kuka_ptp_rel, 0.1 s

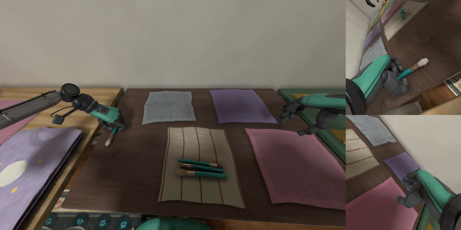R joints -32 73 61 130 84 -70 6, 446 -369 902, 0 -1 -100, 94 35 0, 35, tips 15 22 124, 21 72 125, 4 72 125, -12 73 122, -28 75 109. L joints 75 68 -70 90 117 -72 -81, 509 268 766, 1 0 -100, 5 100 0, 13, tips 18 -28 106, 17 -67 108, 6 -44 74, -10 -40 66, -21 -39 59. Torso joints 153. Base. Head 3 32. Camera 210 -19 1193, 68 6 -73, 5 -100 -3

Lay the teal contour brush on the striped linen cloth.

R: GRIP(35.7)
L: GRIP(7.3)
L: SET_index({index_x 0.1, index_y 1.0, index_z 0.0})
